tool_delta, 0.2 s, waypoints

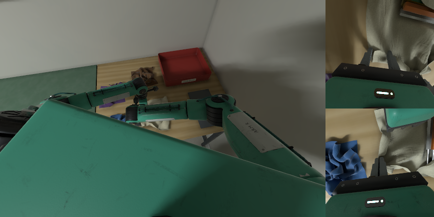R -147 743 307, -5 96 26, 98 0 20, 2. L -124 766 428, 0 100 -1, 21 -1 -98, 43. Base. Head 18 62. Camera 780, 0 88 47, 100 0 0

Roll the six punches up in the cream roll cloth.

R500500500500500500501 L500500500500500500496 E499500
